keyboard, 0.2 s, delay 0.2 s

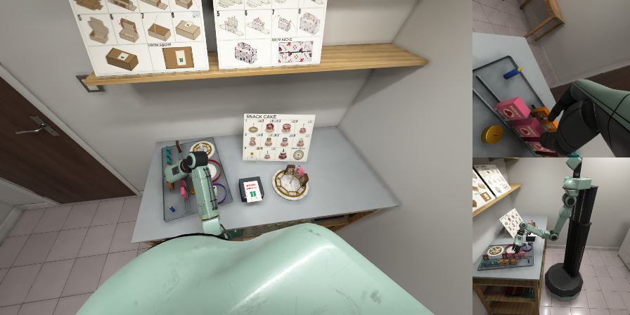R -300 727 430, -14 90 41, -95 0 -31, 12, tips 20 34 149, 21 79 150, 8 52 89, -14 48 80. Base. Head -43 52. Camera 1641, 0 79 62, 100 0 0

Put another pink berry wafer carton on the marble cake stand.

> f23 s1 x1
